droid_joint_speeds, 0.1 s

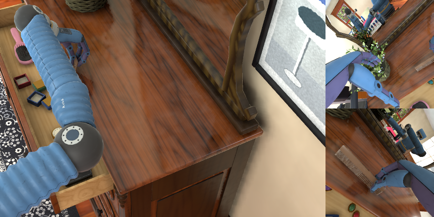R joints 108 -6 -89 85 -122 96 -91, 694 327 42, 7 -8 -99, 100 -2 7, 2, tips 15 27 144, 23 44 142, 6 45 140, -10 46 137. L joints 78 62 -20 101 68 -108 20, 677 565 252, 0 0 -100, -100 0 0, 116, tips 15 27 139, 23 -111 142, 6 -111 142, -11 -112 137. Torso joints 223. Camera 439 -726 1058, 32 56 -77, 89 -46 4

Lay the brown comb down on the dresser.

[-0.13, -0.02, 0.18, -0.48, 0.44, -0.16, -0.61, 1.00, 0.000, 0.000, 0.000, 0.000, 0.000, 0.000, 0.000, 0.000, 0.000, 0.000, 0.000, 0.000, 0.00, 0.00, 0.00, 0.00, 0.00, 0.00, 0.00, 0.00, 0.000, 0.000, 0.000, 0.000, 0.000, 0.000, 0.000, 0.000, 0.000, 0.000, 0.000, 0.000, 0.000]
